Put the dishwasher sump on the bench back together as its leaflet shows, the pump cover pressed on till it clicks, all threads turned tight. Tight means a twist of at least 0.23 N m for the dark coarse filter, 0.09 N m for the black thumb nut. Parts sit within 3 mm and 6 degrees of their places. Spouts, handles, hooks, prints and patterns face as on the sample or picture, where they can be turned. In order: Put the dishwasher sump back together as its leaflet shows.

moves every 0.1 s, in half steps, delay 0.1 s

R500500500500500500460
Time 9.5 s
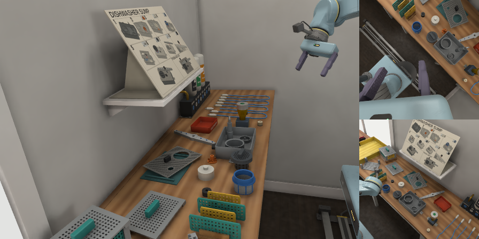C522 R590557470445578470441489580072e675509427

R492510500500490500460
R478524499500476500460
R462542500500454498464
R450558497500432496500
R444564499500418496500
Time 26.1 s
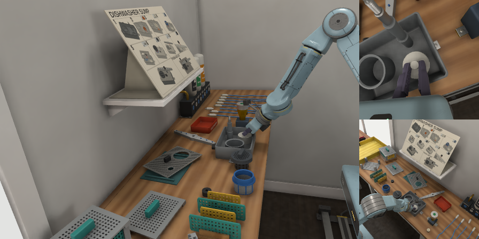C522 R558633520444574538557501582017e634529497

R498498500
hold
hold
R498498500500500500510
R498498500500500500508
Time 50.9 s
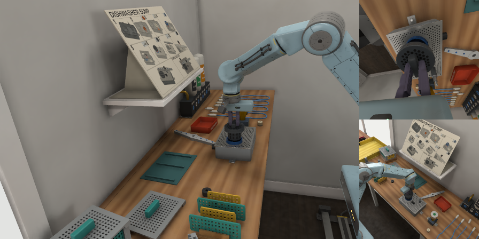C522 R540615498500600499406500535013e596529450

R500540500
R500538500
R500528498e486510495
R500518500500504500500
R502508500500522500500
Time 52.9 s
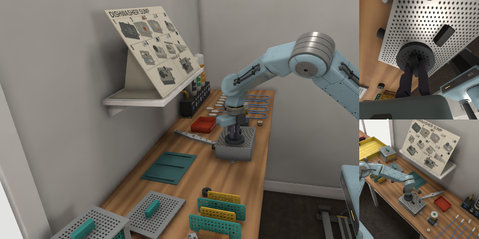C522 R544626497500600500597500523013e583541433

R500502496502586498500
R500502496502568498500
R500500498502552498500
R500500498502538498500
R500500498502522498500
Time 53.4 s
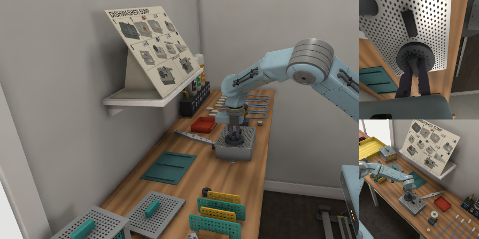C522 R543627496500600500592500460014e581544430

R500500500502512498500
hold
hold
R500502500500506500510
R500502500500504500506
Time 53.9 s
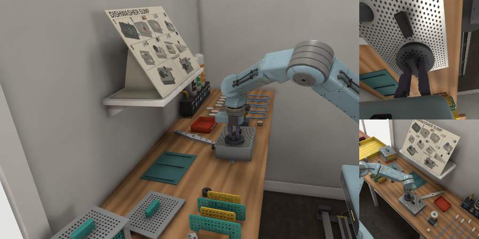C522 R544627496500600500589500455015e581544430

hold
hold
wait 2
R500500500
R502498498
R504482498
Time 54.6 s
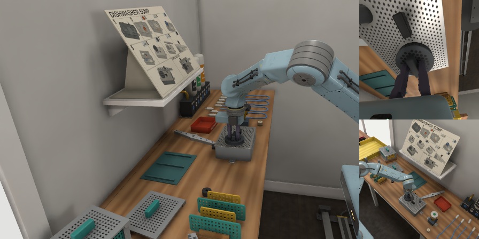C522 R544627496501600500589500454021e581544430

R500464504502498500534
R491458525506486496500
R477466549512470495500
R460480574522452493500
R443492589530438494500
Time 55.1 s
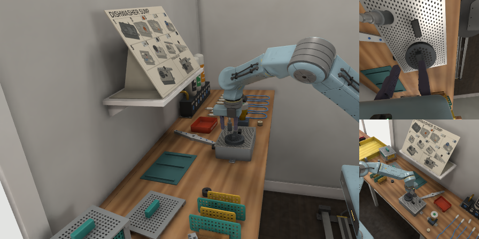C522 R541618503502600508595500469054e580545433

R432506594534430496500
R428514596538424502500
R430522594538422508500e489516551
R433530586533426510500e510492575
R440538573529436514500e513492583
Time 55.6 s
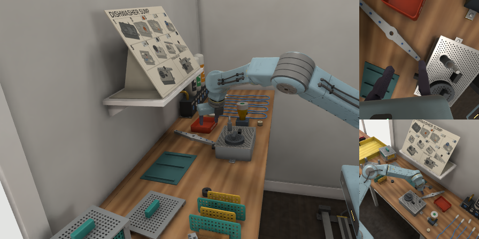C522 R523621529485592537593500535055e575551447

R446548559523444515500
R457550546517454513500
R468546532511468511500
R481532515508482508500
R494514506504492504500
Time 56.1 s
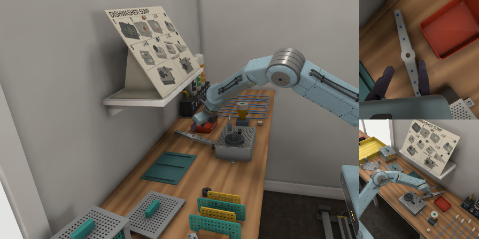C522 R511633542460582541571500570055e577554465

R500502500
hold
hold
R492514502
R486526503
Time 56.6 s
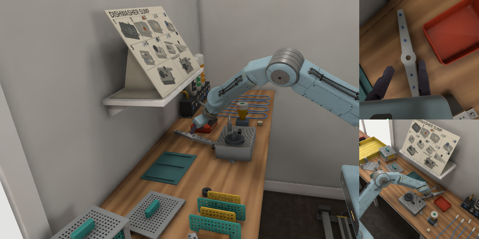C522 R510634542458581541570500572055e577554466

R482534505498500500500
R484532507
R487532509
R490524507500500500488
R492512502
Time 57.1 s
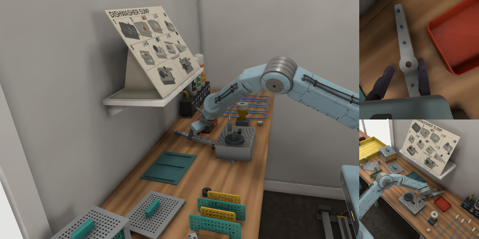C522 R506643544458581541570500572055e573562468

R494504498
R496500496
hold
hold
R502500500500500500490
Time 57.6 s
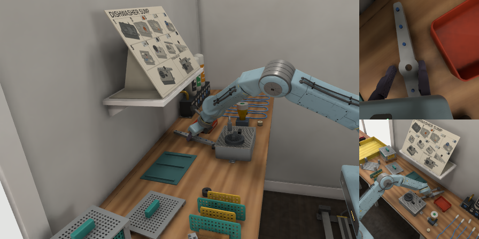C522 R505644544458581541570500572043e573563468

hold
hold
hold
R500500500500500500493
R500500500500500500504
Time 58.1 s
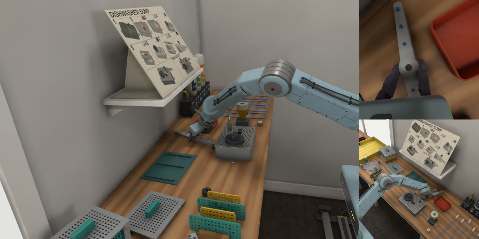C522 R505644544458581541570500572039e573562468

hold
hold
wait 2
R500480500
R502456500500504500500
R514432499500524498500
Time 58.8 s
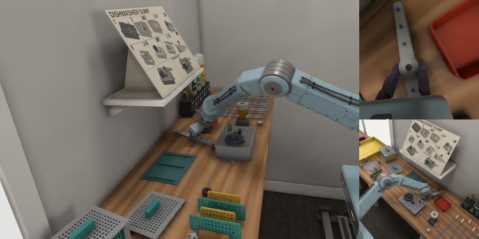C522 R505641544458581541570500571039e573561466

R526420496498544496500
R543426488498558496500
R563436488500566494500
R575442482502572494500
R588444475502578496500e490508433
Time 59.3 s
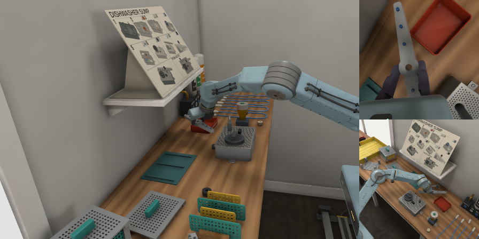C522 R517622542484583553595498532039e569561446

R594448467504580498500e490514435
R597450458506574498500e492516435
R589454447506562500500
R573464442504536504500
R553478443502514504500
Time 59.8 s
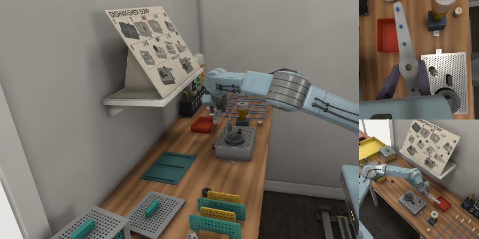C522 R541609530519581555595498469039e570561428

R531500456
R513514475
R505512490
hold
hold
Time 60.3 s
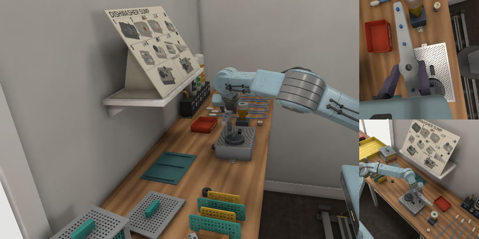C522 R547610522520581555594499467039e572559421

R500510500
R502522500502500502500
R500530500
R500530498
R500526500
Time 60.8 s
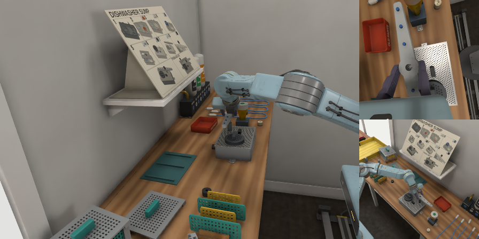C522 R547615522519581555594500466039e570562420

R500522500
R500520500
R500516500
hold
hold
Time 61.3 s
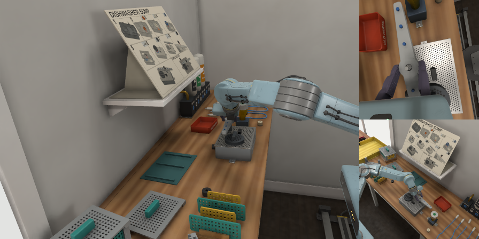C522 R547620522519581555594500466040e569564420

hold
R500500498
R502500498500500500511
hold
hold
hold
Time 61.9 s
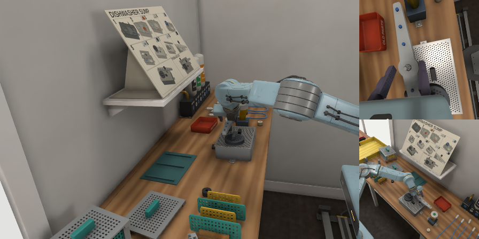C522 R547620522519581555594500466051e569564419

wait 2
R504500498
R504498496
R501482490
R495468478498500500496
R485468449496498502500
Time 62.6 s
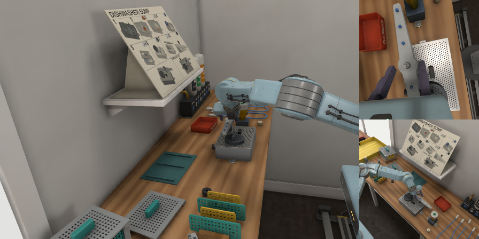C522 R547616520519581555594500467049e571562417

R475480420492496502500
R468492402486494503500
R462504396480492507500
R458514391476490507500
R456522391474488506500
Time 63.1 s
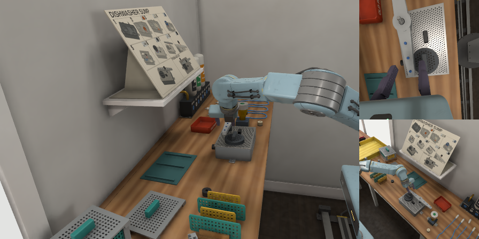C522 R538615494512589544596500473047e579556405

R454530393472488506500
R456534397470488506500e520474497
R456536397470488506500e516478501
R458536397470488506500e508490498
R456540395472488504500e502500496
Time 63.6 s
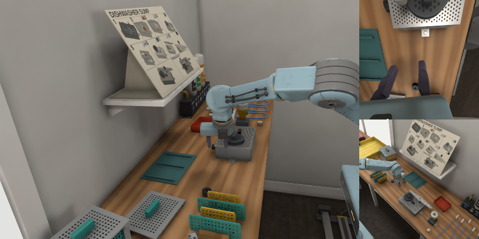C522 R525624464503598518599500485047e583551403

R458540399474490502500
R460538399478492503500
R462536404482492503500
R470528424
R481520449496500502500
